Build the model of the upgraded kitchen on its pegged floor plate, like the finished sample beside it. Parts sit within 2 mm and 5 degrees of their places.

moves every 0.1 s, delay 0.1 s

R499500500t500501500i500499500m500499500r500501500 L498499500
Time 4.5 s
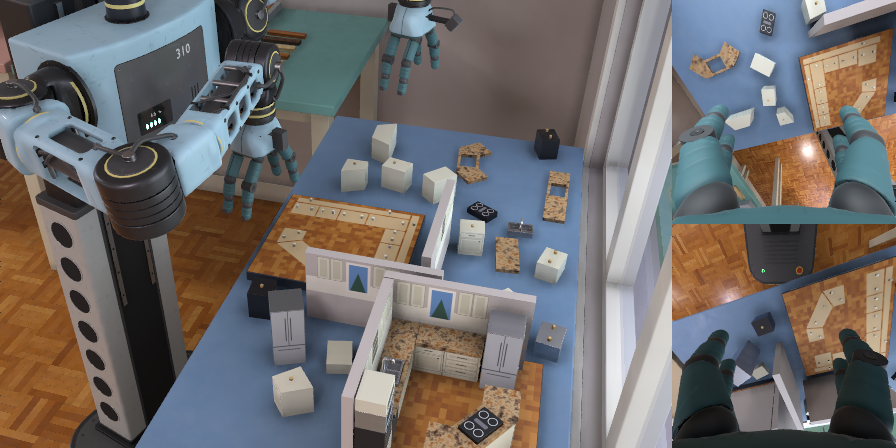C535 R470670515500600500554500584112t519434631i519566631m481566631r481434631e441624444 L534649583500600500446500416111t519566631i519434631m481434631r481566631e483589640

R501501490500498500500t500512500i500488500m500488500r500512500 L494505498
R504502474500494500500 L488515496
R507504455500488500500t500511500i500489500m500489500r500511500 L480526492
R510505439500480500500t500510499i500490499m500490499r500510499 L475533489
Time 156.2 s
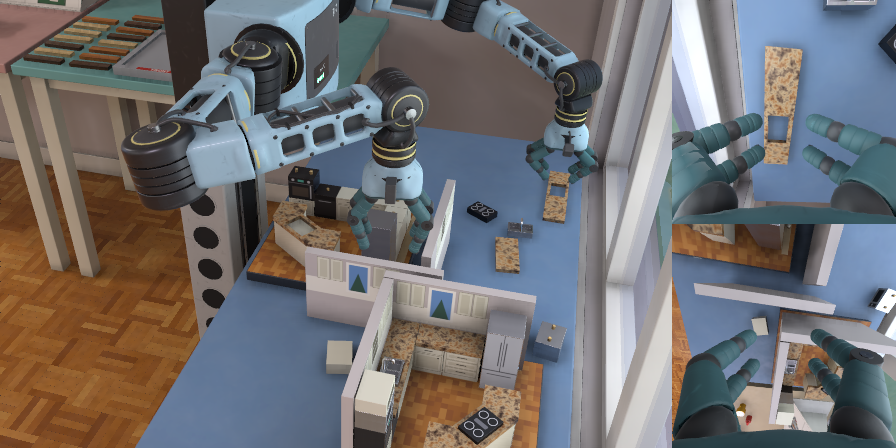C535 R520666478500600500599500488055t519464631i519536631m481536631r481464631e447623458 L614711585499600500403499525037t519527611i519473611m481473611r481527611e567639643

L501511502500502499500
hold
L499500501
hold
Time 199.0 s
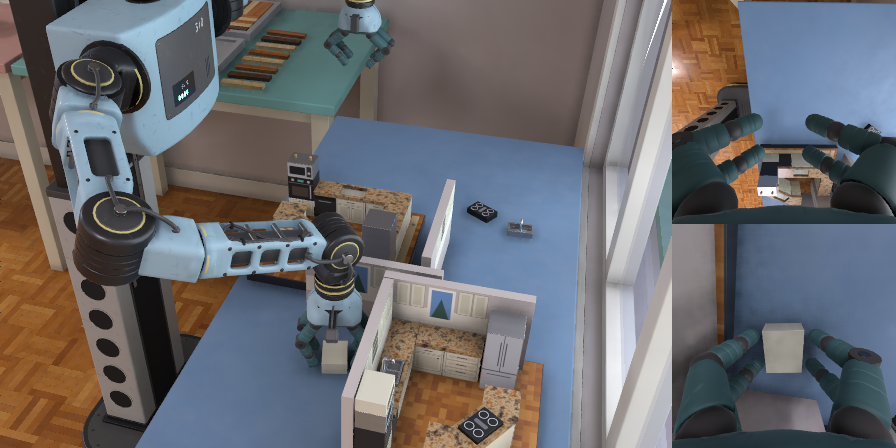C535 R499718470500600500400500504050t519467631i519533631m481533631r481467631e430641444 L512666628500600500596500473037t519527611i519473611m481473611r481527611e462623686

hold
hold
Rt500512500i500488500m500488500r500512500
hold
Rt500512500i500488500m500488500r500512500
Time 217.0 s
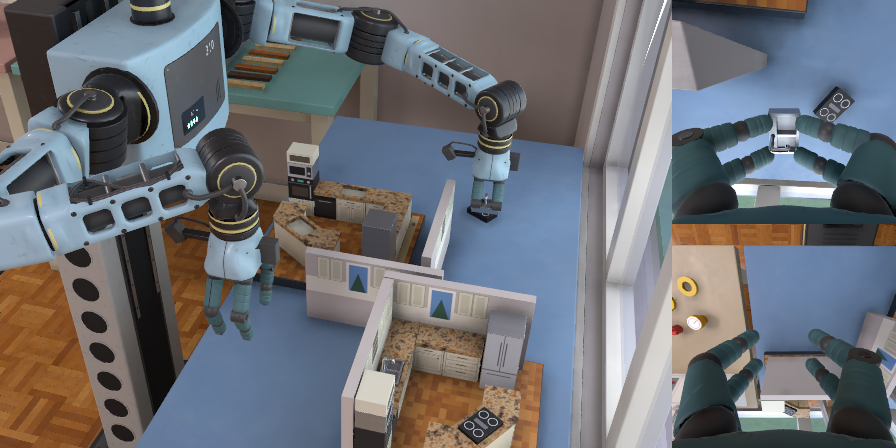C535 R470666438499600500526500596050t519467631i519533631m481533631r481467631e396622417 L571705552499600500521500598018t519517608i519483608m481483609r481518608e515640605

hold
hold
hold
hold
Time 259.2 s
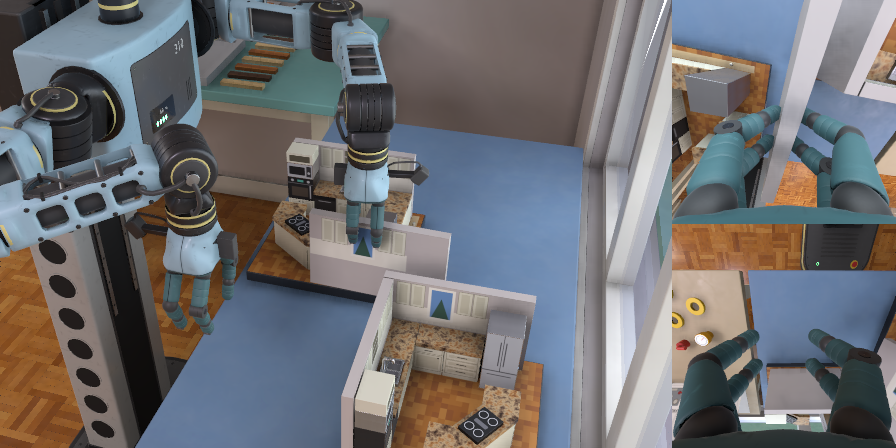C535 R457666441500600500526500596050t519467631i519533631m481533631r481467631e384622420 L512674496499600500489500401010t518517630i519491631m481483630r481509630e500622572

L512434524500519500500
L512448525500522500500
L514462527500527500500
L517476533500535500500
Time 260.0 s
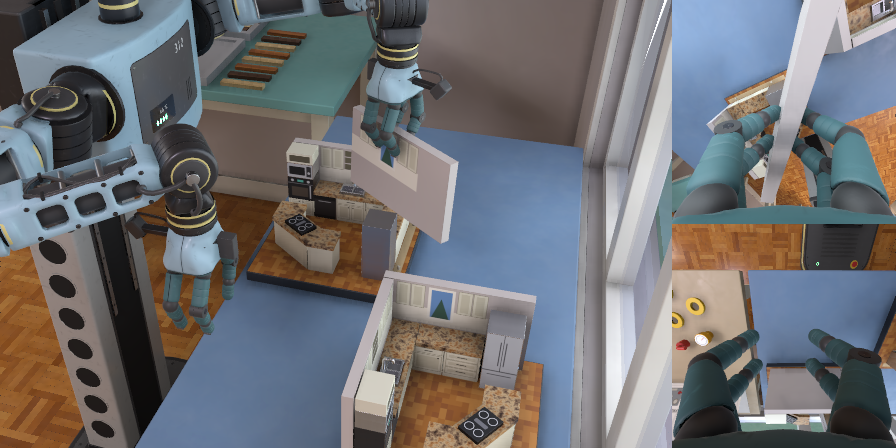C535 R457666441500600500526500596050t519467631i519533631m481533631r481467631e384622420 L522646513499600500435499424010t518517630i519491631m481483630r481509630e503609587

L527490549500552500500e501495534
L525498546500544500500e500499534
L521509541500535500500
L515528530501523500500
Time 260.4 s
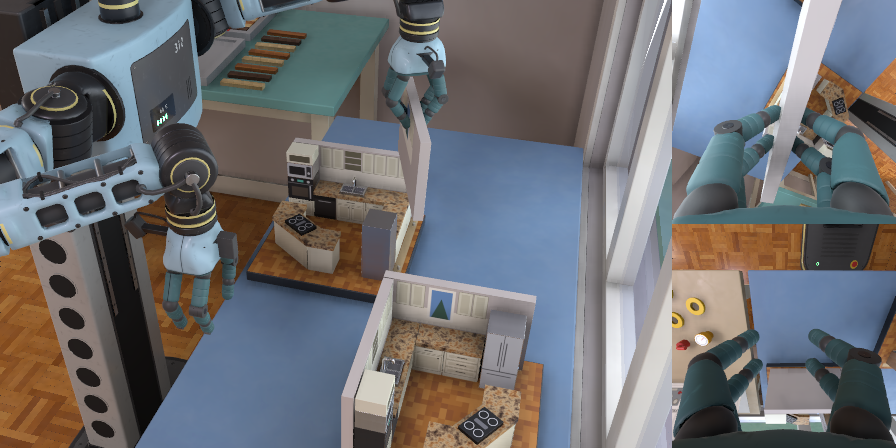C535 R457666441500600500526500596050t519467631i519533631m481533631r481467631e384622420 L532643531500600500402500480010t518517630i519491631m481483630r481509630e503607599

L509544519500513500500
L505559511500506500500
L502568507500503500500
L501570506500502500500
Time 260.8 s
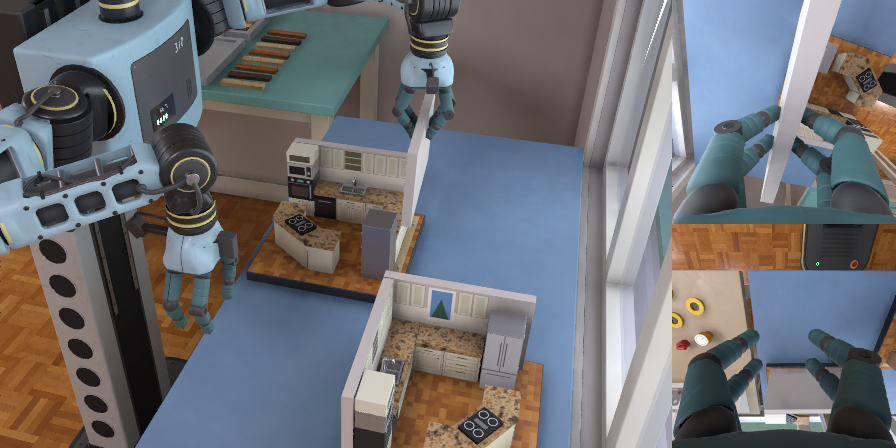C535 R457666441500600500527500596050t519467631i519533631m481533631r481467631e384622420 L537653538500600500400500501010t518517630i519491631m481483630r481509630e504613607

L500565505
L500553504
L499539503
L499522502
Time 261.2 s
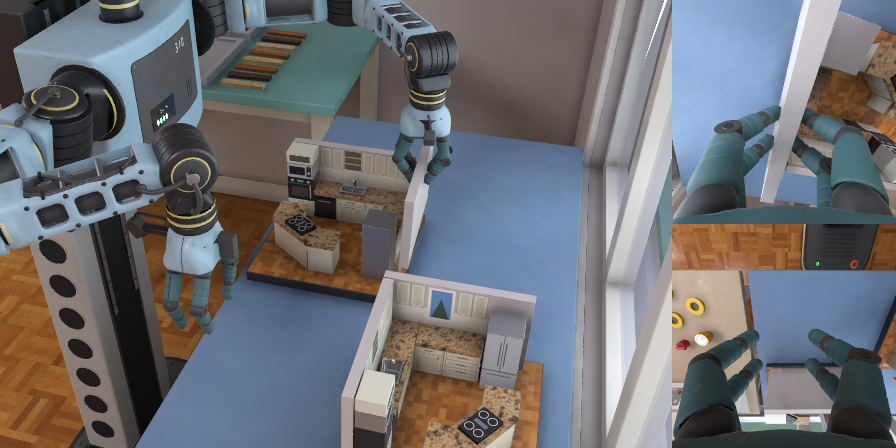C535 R457666441500600500526500596050t519467631i519533631m481533631r481467631e384622420 L538679540499600501400499503010t518517630i519491631m481483630r481509630e505623609

hold
hold
hold
Lt500481492i500532478
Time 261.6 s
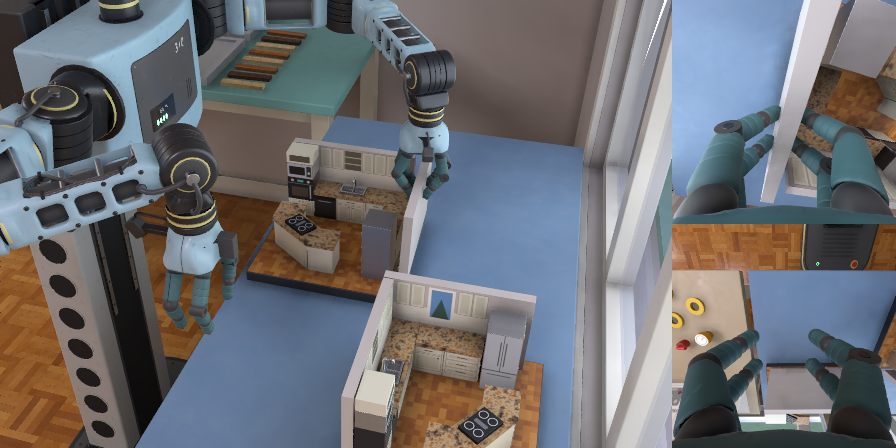C535 R457666441500600500526500596050t519467631i519533631m481533631r481467631e384622420 L538685540500600501400499503010t518517630i519491631m481483630r481509630e505626609

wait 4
L496499502499502499500
L493499503
L490499504498503498500
L490499504
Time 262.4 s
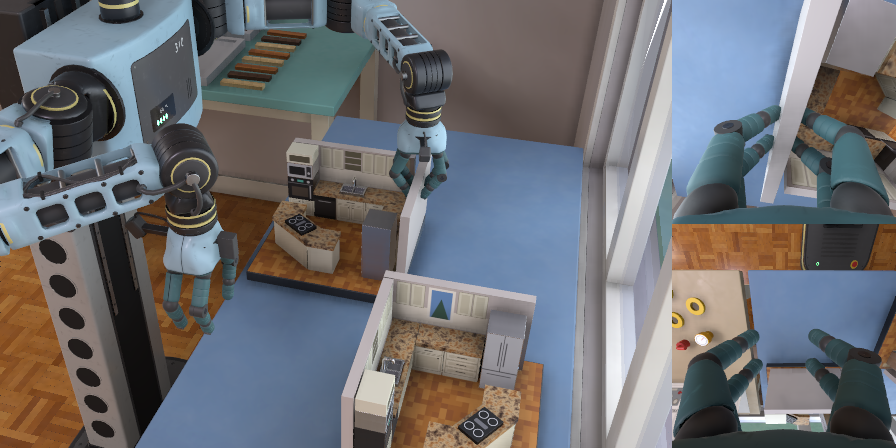C535 R457666441500600500526500596050t519467631i519533631m481533631r481467631e384622420 L536685541500600500400500505010t518517630i519491631m481483630r481509630e505626610

L492500503
L495500502
L497500501
L498500501
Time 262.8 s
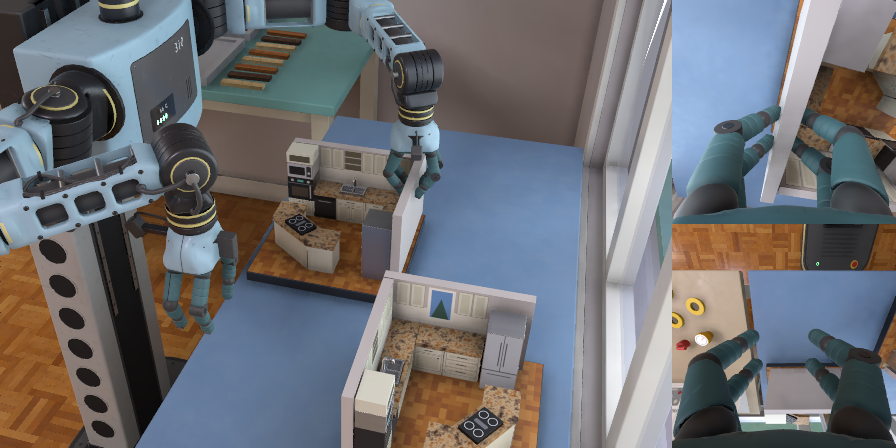C535 R457666441500600500526500596050t519467631i519533631m481533631r481467631e384622420 L534685541502600499400502506010t518517630i519491631m481483630r481509630e504626613

L498501501
L499503501
L499505501
L499506501
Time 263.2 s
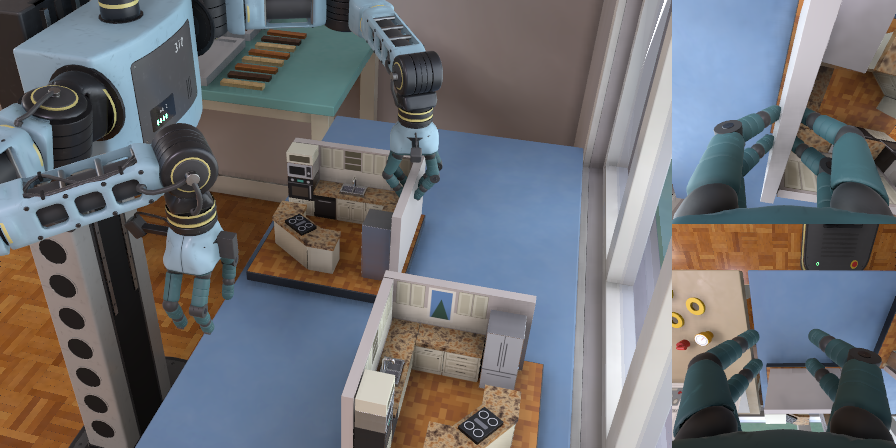C535 R457666441500600500526500596050t519467631i519533631m481533631r481467631e384622420 L534686541501600499400502506010t518517630i519491631m481483630r481509630e504626613

L499504501
L499502501
hold
hold
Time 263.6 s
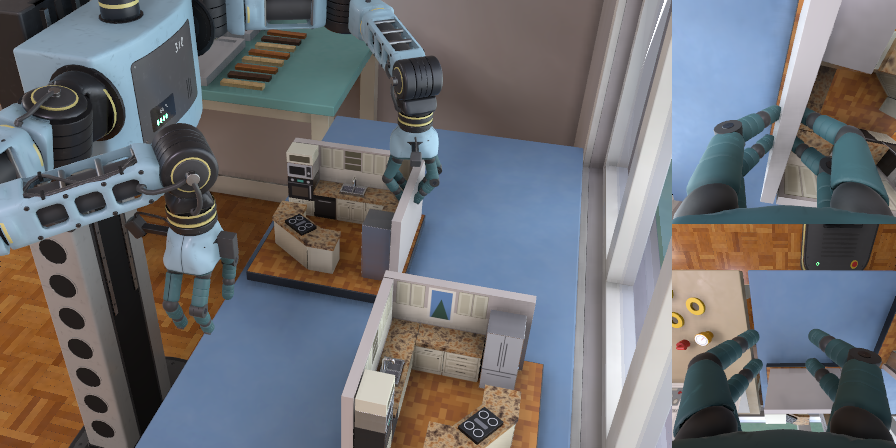C535 R457666441500600500526500596050t519467631i519533631m481533631r481467631e384622420 L534688541501600499400501506010t518517630i519491631m481483630r481509630e504627613

hold
L499500501t500490497i500518491m500517493r500483492
Lt500499500i500499500m500501500r500501500
Lt500502500i500498500m500498500r500502500
L500499501t500504500i500496500m500496500r500504500
L500498501t500509500i500486500m500491500r500514500
L500494501t500511500i500483499m500490500r500517499
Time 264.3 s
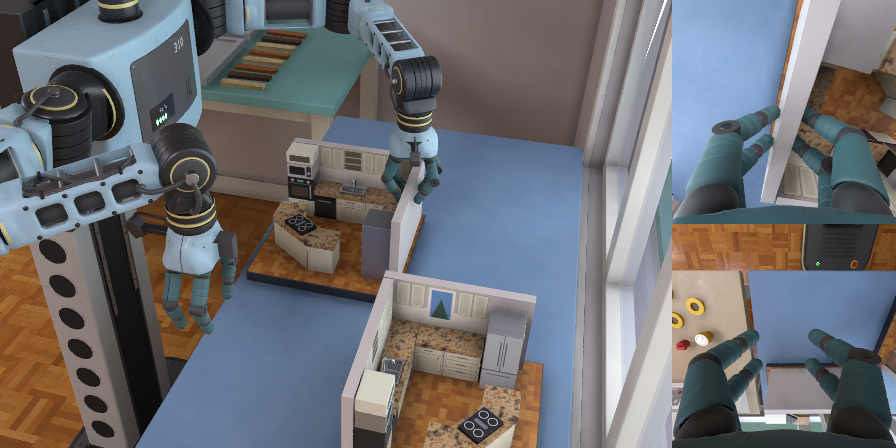C535 R457666441500600500526500596050t519467631i519533631m481533631r481467631e384622420 L534688541501600499400502506015t518520630i519488631m481480630r481512631e504627613

L499482501t500505501i500487500m500495501r500513500
L498469502t500500501i500494500m500499500r500506500
L496458507
L493454515
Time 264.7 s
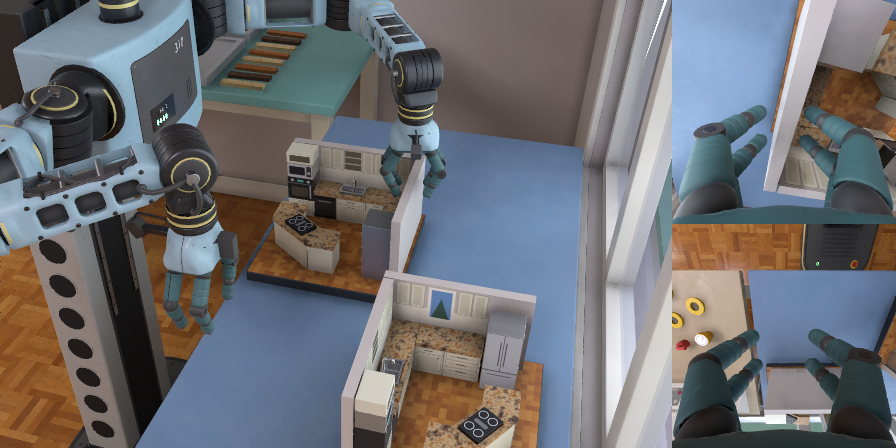C535 R457666441500600500526500596050t519467631i519533631m481533631r481467631e384622420 L534683541502600499400502506038t518528631i519474631m481473631r481526631e504625613

L486461531501498500500m500501500
L480472547501497500500
L474484561501495501500e477493555
L471492569501494501500
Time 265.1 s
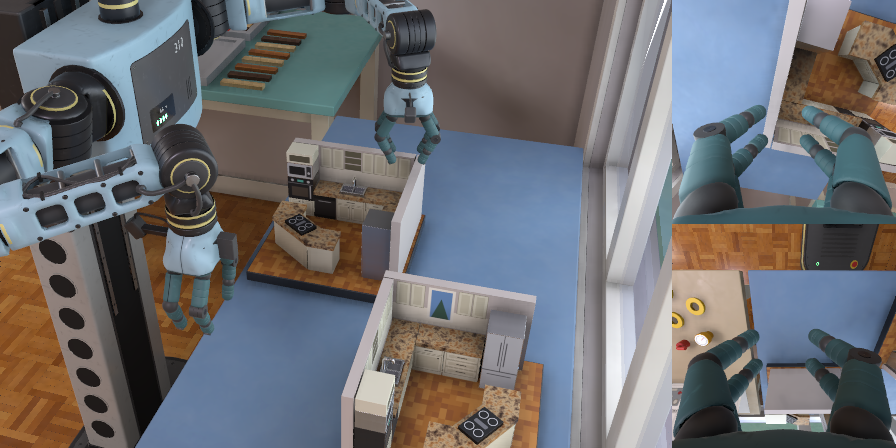C535 R457666441500600500526500596050t519467631i519533631m481533631r481467631e384622420 L531671547502600499400502505036t518526631i519474631m481474631r481527631e502620622

L468495573501493502500
L467497574501492502500
L467497574501491502500
L468497573501492502500
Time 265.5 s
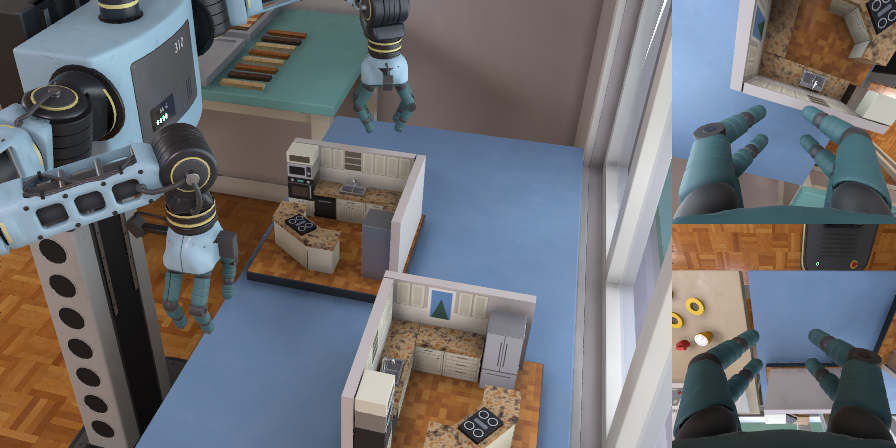C535 R457666441500600500526500596050t519467631i519533631m481533631r481467631e384622420 L521667573502600499400502497036t518526631i519474631m481474631r481527631e489620643

L468497571501493502500
L470497567501494502500
L474498557501495502500
L480498544
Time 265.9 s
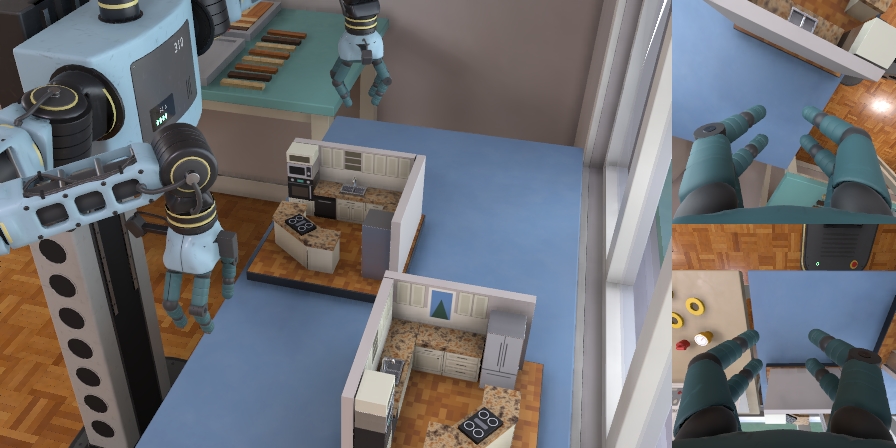C535 R457666441500600500526500596050t519467631i519533631m481533631r481467631e384622420 L511666597501600499401501489036t518526631i519474631m481474631r481527631e468623660

L487499527
hold
L497500505
hold
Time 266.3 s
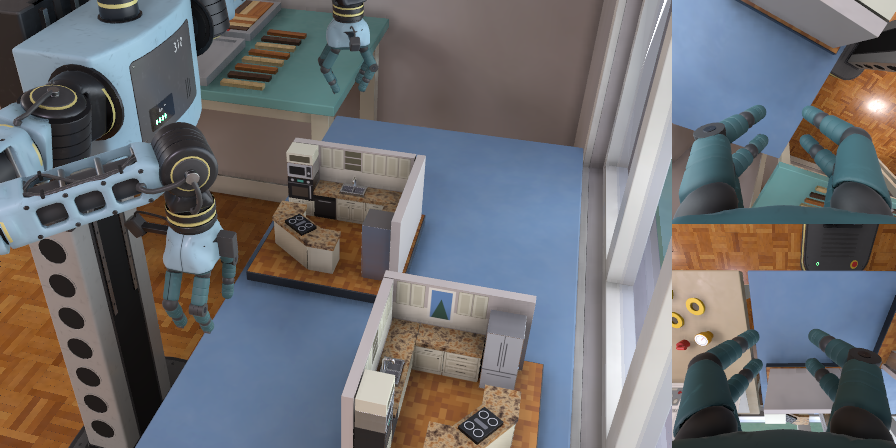C535 R457666441500600500526500596050t519467631i519533631m481533631r481467631e384622420 L506666608500600499401500486036t518526631i519474631m481474631r481527631e456624665

hold
hold
hold
hold
L499500499
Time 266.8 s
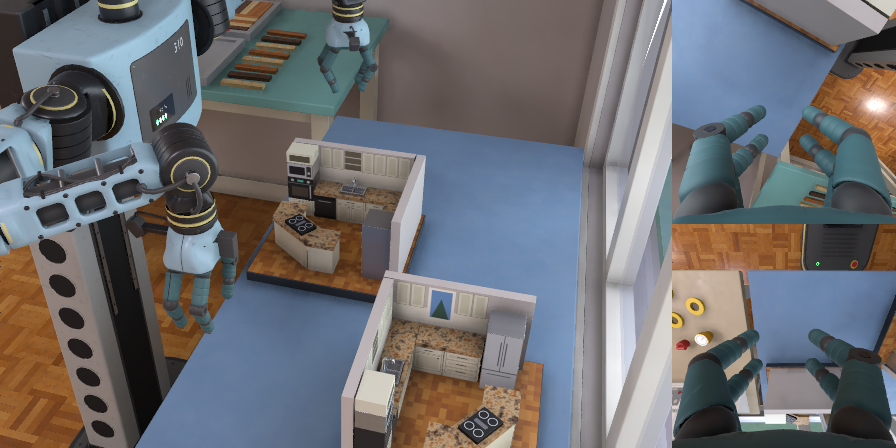C535 R457666441500600500526500596050t519467631i519533631m481533631r481467631e384622420 L505666608499600500401499486036t518526631i519474631m481474631r481527631e456624665

hold
hold
hold
hold
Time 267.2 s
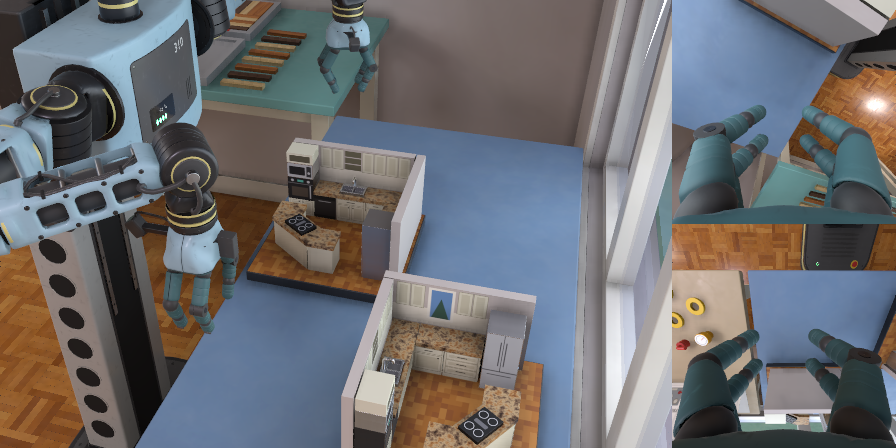C535 R457666441500600500526500596050t519467631i519533631m481533631r481467631e384622420 L505666608499600500401499486036t518526631i519474631m481474631r481527631e456624665

hold
hold
hold
hold
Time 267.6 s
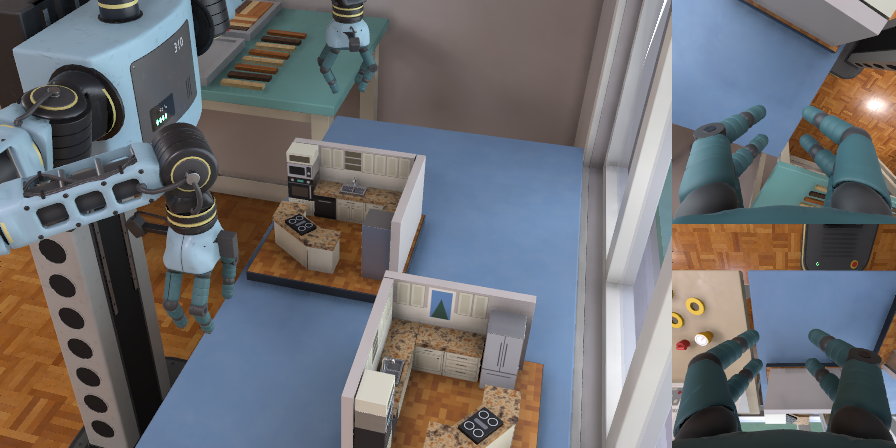C535 R457666441500600500526500596050t519467631i519533631m481533631r481467631e384622420 L505666608499600500401499486036t518526631i519474631m481474631r481527631e456624665

hold
hold
hold
hold
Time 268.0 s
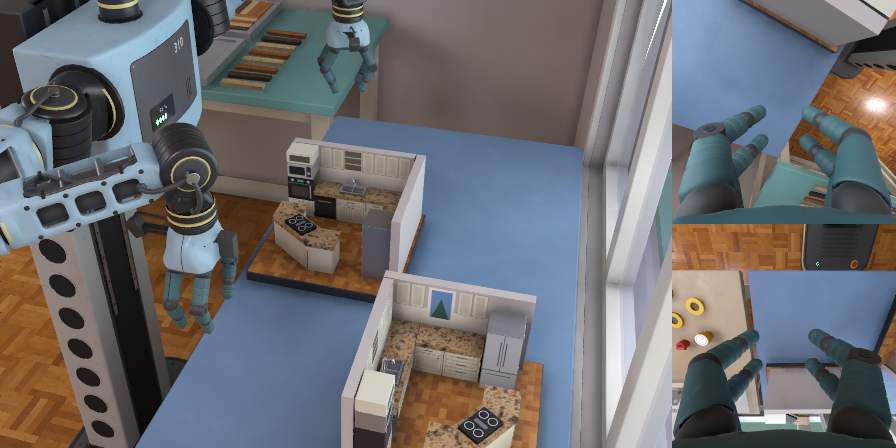C535 R457666441500600500526500596050t519467631i519533631m481533631r481467631e384622420 L505666608499600500401499486036t518526631i519474631m481474631r481527631e456624665

done
